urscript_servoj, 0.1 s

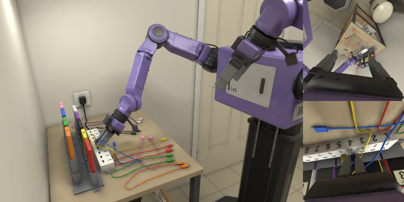R joints 123 31 20 100 -133 -31 121, 639 -287 841, 69 -6 -72, 8 100 -1, 15. L joints 153 61 68 128 -20 -82 18, 347 99 1160, 17 -48 -86, 94 34 0, 94. Torso joints 707. Base. Camera 835 520 1343, -45 -81 -37, -87 50 -3
servoj([2.1471, 0.5367, 0.3411, 1.7450, -2.3151, -0.5413, 2.1037]) # right
rq_move(214) # right
servoj([2.6666, 1.0572, 1.1863, 2.2367, -0.3558, -1.4227, 0.3181]) # left
rq_move(0) # left
set_torso([0.707])
set_base([0.000, 0.000, 0.0000])

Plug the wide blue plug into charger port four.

servoj([2.1167, 0.5313, 0.3458, 1.7224, -2.3199, -0.5287, 2.1021]) # right
rq_move(255) # right
servoj([2.6615, 1.0510, 1.1852, 2.2293, -0.3566, -1.4213, 0.3140]) # left
set_base([0.000, 0.000, -0.0001])
